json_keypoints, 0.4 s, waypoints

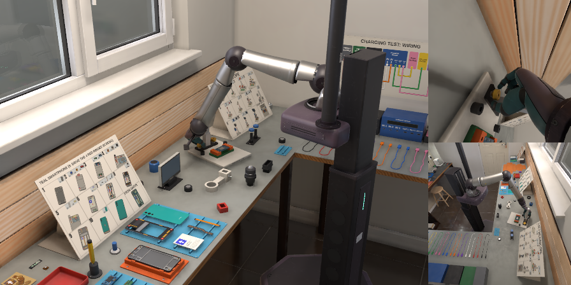R 649 97 43, 3 -64 -77, 100 3 2, 21, tips 15 22 124, 15 71 126, 6 44 74, -10 40 66, -22 39 60. Base. Camera -903 1639 1053, 62 -66 -42, -73 -68 -1
{"arm": {"points": [645.1, 173.8, 134.7, 628.4, 96.4, 42.2, 668.9, 97.4, 42.9], "thumb": [14.8, 21.9, 124.1], "index": [15.5, 71.2, 125.6], "middle": [6.2, 43.6, 74.1], "ring": [-9.8, 40.3, 65.9], "little": [-21.5, 39.0, 59.7]}, "base": [0.0, 0.0, 0.000]}

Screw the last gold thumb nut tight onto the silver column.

{"arm": {"points": [622.9, 169.8, 134.6, 627.2, 91.1, 42.0, 666.0, 103.1, 42.4], "thumb": [15.0, 22.0, 124.2], "index": [16.1, 71.0, 125.7], "middle": [6.1, 43.5, 74.1], "ring": [-9.9, 40.4, 65.7], "little": [-21.6, 39.3, 59.2]}}
